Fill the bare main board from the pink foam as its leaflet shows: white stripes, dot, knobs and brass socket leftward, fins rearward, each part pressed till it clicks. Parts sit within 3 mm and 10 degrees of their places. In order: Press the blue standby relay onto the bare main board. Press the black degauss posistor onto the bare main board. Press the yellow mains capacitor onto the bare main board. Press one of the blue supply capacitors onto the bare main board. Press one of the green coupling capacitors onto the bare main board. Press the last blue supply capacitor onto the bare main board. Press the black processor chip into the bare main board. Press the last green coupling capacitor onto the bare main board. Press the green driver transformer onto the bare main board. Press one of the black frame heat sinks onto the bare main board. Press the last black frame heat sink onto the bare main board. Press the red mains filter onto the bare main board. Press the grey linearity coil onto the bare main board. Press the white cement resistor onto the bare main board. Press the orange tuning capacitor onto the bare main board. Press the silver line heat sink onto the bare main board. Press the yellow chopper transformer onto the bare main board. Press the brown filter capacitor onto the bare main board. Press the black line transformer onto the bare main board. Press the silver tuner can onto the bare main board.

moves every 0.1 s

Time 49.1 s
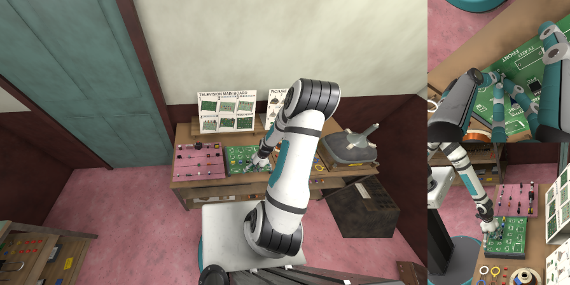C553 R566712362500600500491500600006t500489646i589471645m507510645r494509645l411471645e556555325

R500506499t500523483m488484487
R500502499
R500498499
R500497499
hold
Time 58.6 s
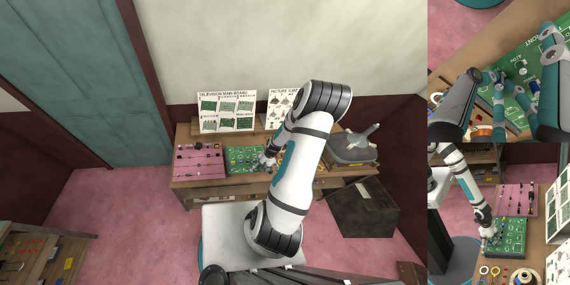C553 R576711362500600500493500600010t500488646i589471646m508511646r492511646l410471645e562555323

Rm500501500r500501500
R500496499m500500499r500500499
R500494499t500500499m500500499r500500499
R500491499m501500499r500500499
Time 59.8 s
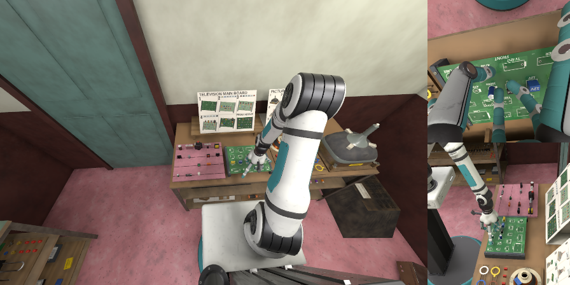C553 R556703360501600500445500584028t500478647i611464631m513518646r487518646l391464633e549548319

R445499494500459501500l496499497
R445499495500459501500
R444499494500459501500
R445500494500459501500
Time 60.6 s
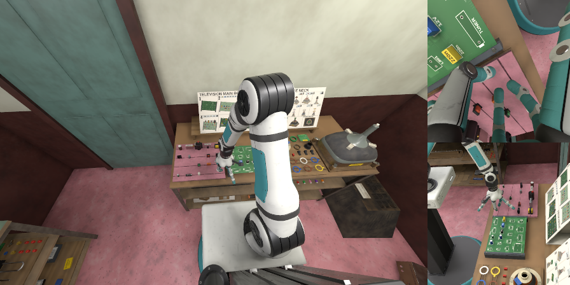C553 R509703356500600500403500477028t500478647i613463629m513518646r487518646l388463630e522547316

R445499495500459501500l500500499
R445499495500459501500
R445500495500459501500
R445500495500459501500
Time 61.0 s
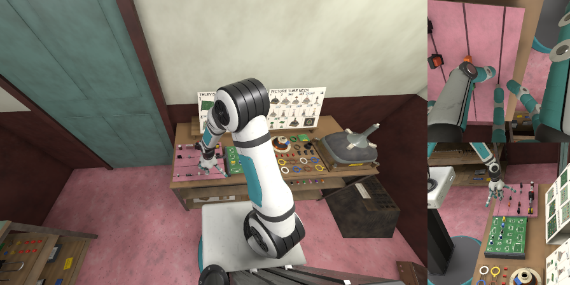C553 R485703354500600500434500425028t500478647i613463629m513518646r487518646l388464629e509550314

R446501494500459500500l500500501
R447504495500459501500
R451511495499463501500l500500501
R459518496499469501500
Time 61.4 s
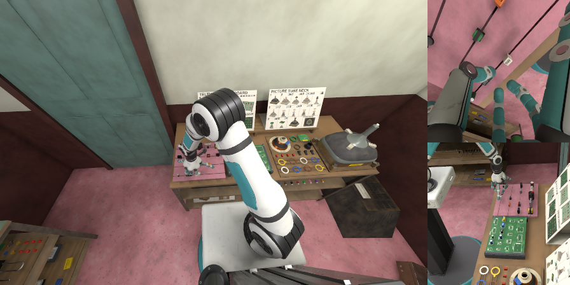C553 R463706352501600500487500401028t500478647i613463629m513518646r487518646l387463629e497556312

R473521497500480501500
R487520498501490501500l499500499
R496514499501496501500
R500507500500499501500
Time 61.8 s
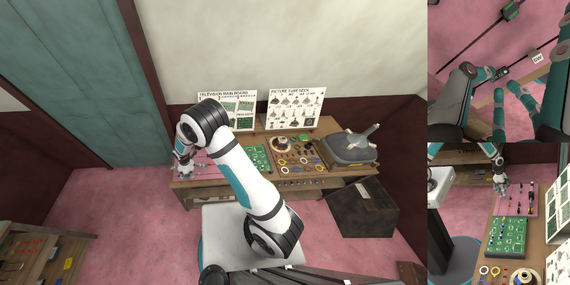C553 R455714351501600500507500400028t500478647i613463629m513518646r487518646l388464630e491563314

hold
hold
R501499499
hold
R501500499t500502500m499499500r501499500
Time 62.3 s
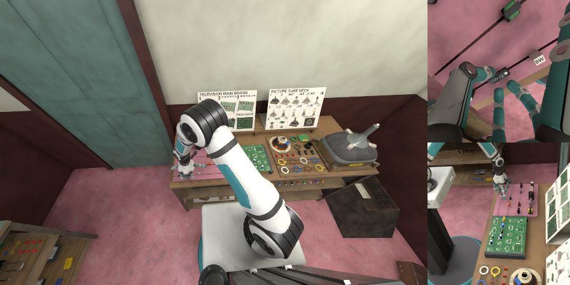C553 R455715351500600500507500400028t500478647i613463629m513518646r487518646l389464631e490564315

R500504499500501500500t500505500m497496500r502496500
R499508498t500505500
R499508498t500505500m497496500r503496500
R500506499t500505500m497496500r503496500
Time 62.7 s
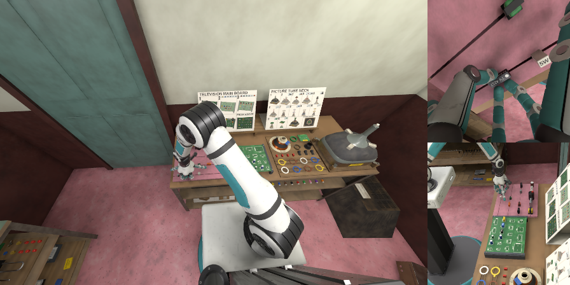C553 R454718351500600499506499400017t500484647i613463629m510514647r489514647l389464631e489566316

R501503500t500505500m497496500r503496500
Rm497496500r503496500
Rt500502499m499498499r501498499
Rt500507495i498501502m496494496r504495496l501500500
Rt500512492i495502505m494491493r506492493l504501503
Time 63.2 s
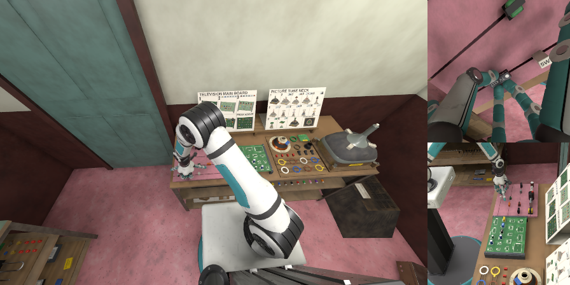C553 R454718351500600500506500400013t500487647i613464630m509512647r491512647l389464631e489566316

Rt500513492i493502506m494490493r507491493l506502505
Ri493502506r505491495l506502504
Ri494502505l504501503
Ri494502505
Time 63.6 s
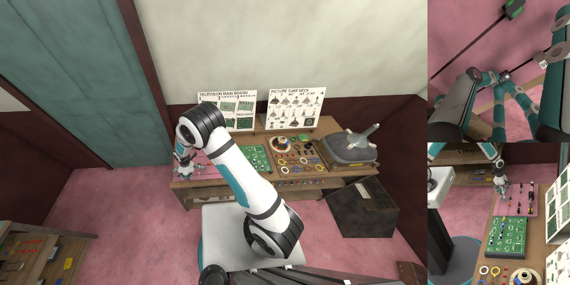C553 R454718351500600500506500400011t500488646i605466636m507512646r492512646l400468640e489566316

R501498499500501500500
R503493499500502500500
R509482500500507500500i498501501l499500499
R518473501500515500500
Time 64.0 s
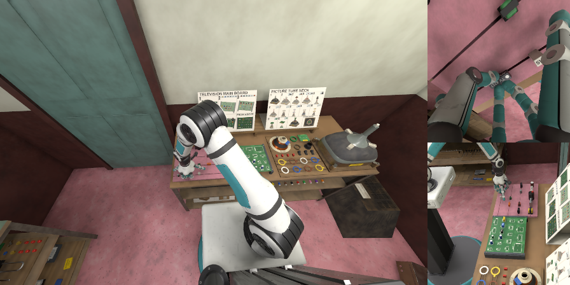C553 R456715351500600500502500400010t500488646i600468640m507511646r492512646l402468641e491564315

R529468502500526500500
R538468502500534500500i496501502m496490494
R543473503500539500500i495501503
R545481503500540500500i494502503
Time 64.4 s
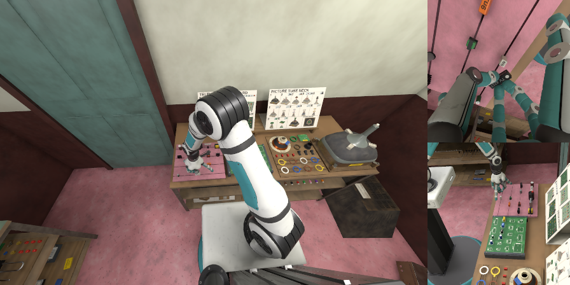C553 R470703353499600500457500410010t500488646i597469641m508511646r492512646l405469643e502552312

R546490503500541499500
R546496504500541499500i496501502m496490495r503491495
R546499504500541500500i496501502
R546499503500541500500
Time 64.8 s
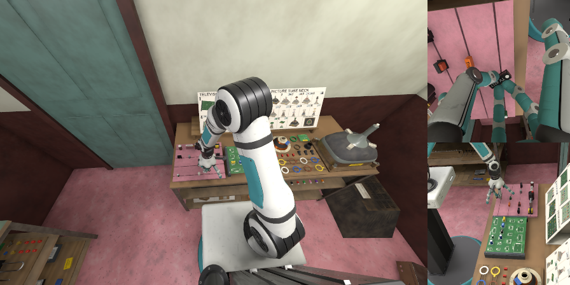C553 R489700354499600500413499451011t500488646i592470644m508511646r492512646l405469643e513548312

R546500503500541499500
R546499503500541499500
R546499503500541500500
R546499503500541500500
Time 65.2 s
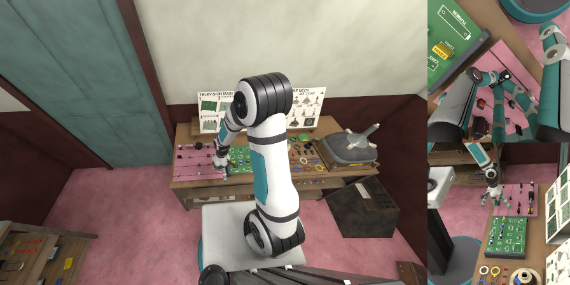C553 R508700356499600500400499510011t500487646i590471645m508511646r492511646l405469643e523546314

R545499504500541499500
R545500503500541499500
R546501503500541500500m497489494r503491495
R546503504500541500500
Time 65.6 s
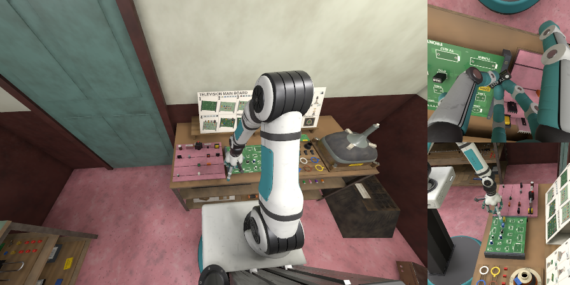C553 R527701358499600500424499565011t500487646i590471645m508511646r492511646l405469643e533545316

R546509504500541499500
R544515503500540499500
R540518502500536499500
R534518502500531499500
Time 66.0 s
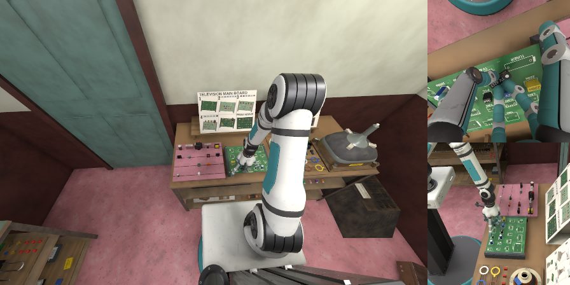C553 R545706359500600500473500596010t500487646i590471645m508511646r492511646l405469643e543549321

R523513501500520500500
R512507500501510500500
R504502500501504499500
hold
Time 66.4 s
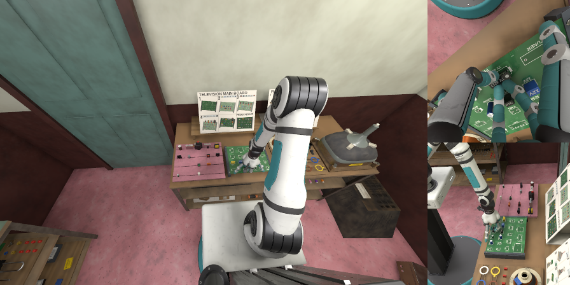C553 R552710360499600500492500600010t500487646i590471645m508511646r492511646l405469643e547552324

R500499499
hold
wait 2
R501500500
R501501500
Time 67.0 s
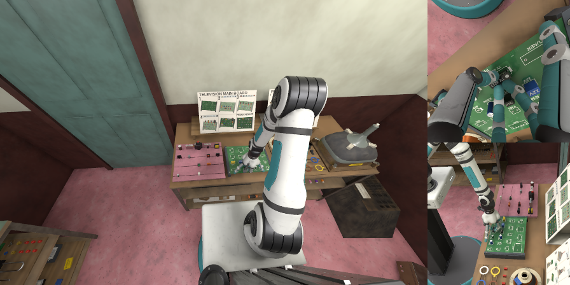C553 R552710360500600500493500600010t500487646i590471645m508511646r492511646l405469643e547552324

R500502500
R500502500
R500502499m497489494r502490495
R501501499
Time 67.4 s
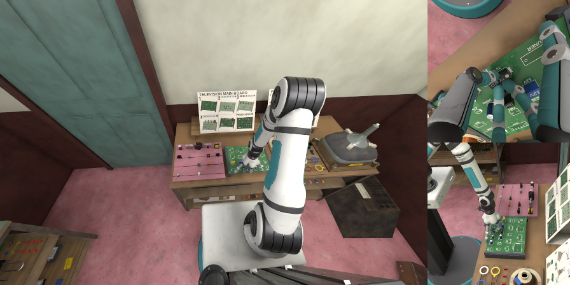C553 R552712360500600500493500600010t500487646i590471645m508511646r492511646l405469643e547553325

hold
hold
hold
R501501499t500506497m498495497r501495498l498499499
R501502499t500501500m500499500r500499500l499500500
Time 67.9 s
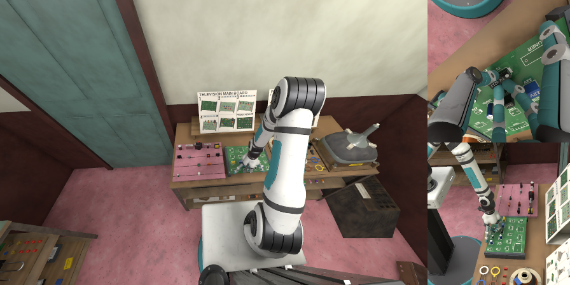C553 R552712360500600500493500600011t500487646i590471645m509511646r492511646l404469643e547553325

R501501499t500499500m500501500r500501500
Rm501501500r499501500
R500499499t500499499
R500498499t500499500i502500499m501501500r499501500l498499499
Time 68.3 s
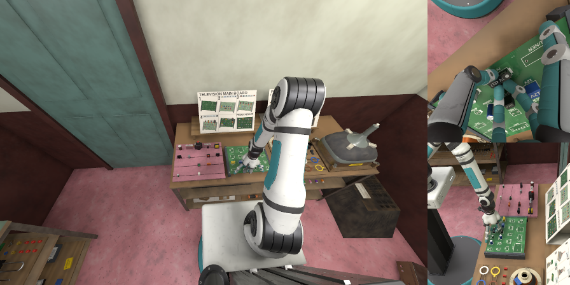C553 R552712360500600500493500600014t500485646i590471645m509512646r491513646l406470644e547553325

R500494499t500494500i505498497m504504500r496504500l495498497
R501491499t500492500i513496492m504506500r495506500l490497493
R501491495t500494500i515495490l487496490
R501494490i515495490r498503501
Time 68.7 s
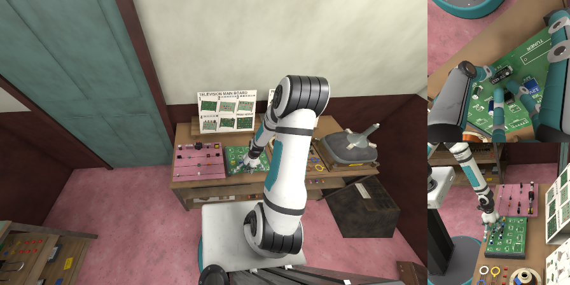C553 R552709359500600500493500600028t500478647i602467637m513517646r487518646l397467638e547551323

R500497488i511496491l494498495
R500500489i507498494l496498497
R501503492i504499496l496498497
R501505497
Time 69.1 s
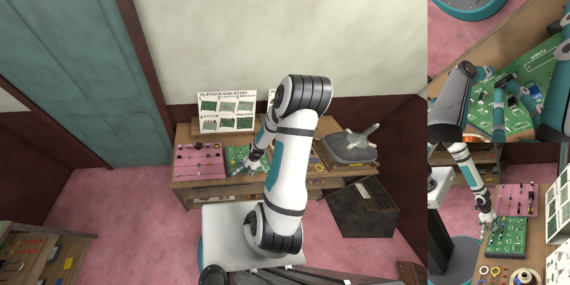C553 R552710355500600500493500600029t500477647i611464630m513518646r487518647l393465634e547550322

R501507499l496499496
R500508499
R500508498
R500506497m500502502l497499498
